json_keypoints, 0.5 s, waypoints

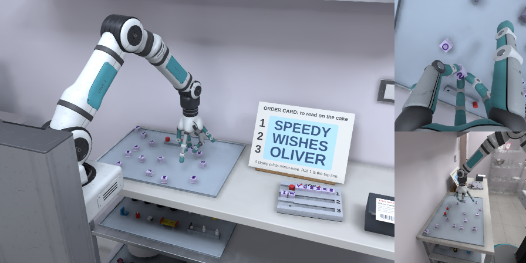R 602 -146 68, 0 0 -100, 29 96 0, 18, tips 0 -17 146, 99 -32 141, 10 15 146, -9 14 146, -100 -33 140. Base. Camera -716 -707 860, 83 34 -45, 37 -93 -2
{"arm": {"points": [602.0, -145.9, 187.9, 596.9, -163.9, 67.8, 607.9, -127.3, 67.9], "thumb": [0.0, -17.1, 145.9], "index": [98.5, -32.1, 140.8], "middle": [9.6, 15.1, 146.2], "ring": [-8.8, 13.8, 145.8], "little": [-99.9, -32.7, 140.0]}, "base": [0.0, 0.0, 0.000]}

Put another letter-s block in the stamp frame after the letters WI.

{"arm": {"points": [550.7, -292.6, 187.5, 540.2, -299.4, 67.6, 560.7, -286.7, 67.5], "thumb": [0.0, -5.1, 138.9], "index": [92.3, -30.1, 143.8], "middle": [2.7, 4.0, 139.1], "ring": [-2.7, 3.8, 139.7], "little": [-99.3, -32.2, 140.8]}, "base": [0.0, 0.1, 0.000]}
